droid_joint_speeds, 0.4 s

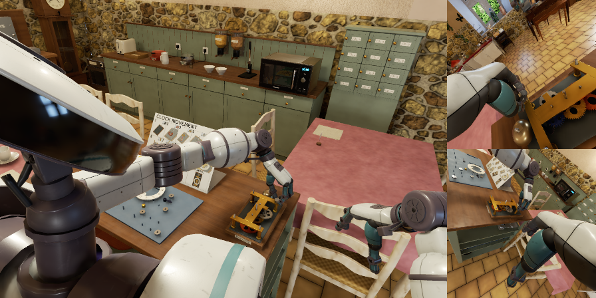R joints 10 55 26 124 75 -89 -10, 497 -457 250, -1 0 -100, 87 50 -1, 119, tips 21 -14 152, 30 130 154, 6 130 155. L joints 89 -7 -81 28 114 -74 -83, 804 -216 100, 0 -5 -100, 33 94 -5, 7, tips 14 -45 152, 34 -77 155, 9 -69 152. Torso joints 542. Base. Camera -109 -245 837, 83 25 -50, 30 -95 3

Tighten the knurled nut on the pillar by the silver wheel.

[0.00, 0.00, 0.00, -0.01, 0.00, 0.00, -0.01, 0.00, 0.000, 0.000, 0.000, 0.000, 0.000, 0.000, 0.000, 0.000, 0.000, 0.00, -0.03, 0.01, -0.05, 0.00, -0.02, -0.05, 1.00, 0.003, -0.001, 0.000, 0.000, 0.000, 0.000, 0.000, 0.000, 0.000, 0.000, 0.000, 0.000, 0.000]
